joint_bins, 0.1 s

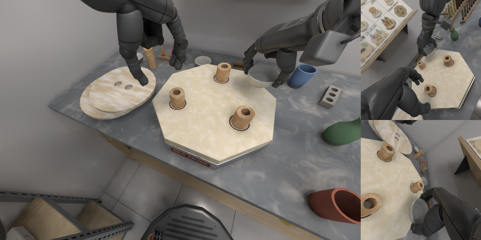R joints 141 45 -97 112 89 -66 21, 556 -123 139, 19 -18 -97, 70 71 0, 59, tips 15 10 124, 24 85 126, 7 85 125, -10 43 56, -22 42 51. L joints 143 47 -77 117 105 -81 37, 446 99 219, 0 1 -100, -77 64 0, 55, tips 15 -11 124, 24 -81 125, 6 -82 125, -10 -40 66, -21 -39 59. Torso joints 80. Base. Camera 252 17 358, 54 15 -83, 18 -98 -7

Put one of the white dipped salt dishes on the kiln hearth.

127 122 128 131 123 128 138 118 128 128 128 128 128 128 128 128 128 128 128 128 128 128 128 128 128 128 128 128 128 128 146 128 128 128 128 128 128 128 128 128 128 128 128 128 128 128 128 128 128 128
